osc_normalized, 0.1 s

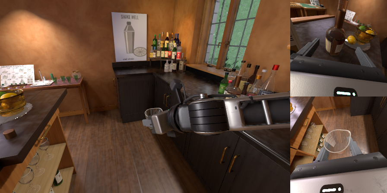R 493 -28 144, 73 42 -54, 50 -86 0, 54. L 428 703 137, 69 70 -21, 71 -70 0, 110. Base. Head 0 24. Camera 132 0 389, 91 0 -41, 0 -100 0

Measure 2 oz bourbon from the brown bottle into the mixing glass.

[0.000, 0.000, 0.000, 0.000, 0.000, 0.000, 0.12, -0.001, 0.007, -0.005, 0.000, 0.000, 0.000, -1.00, 0.000, 0.000, 0.000, 0.000, 0.000]
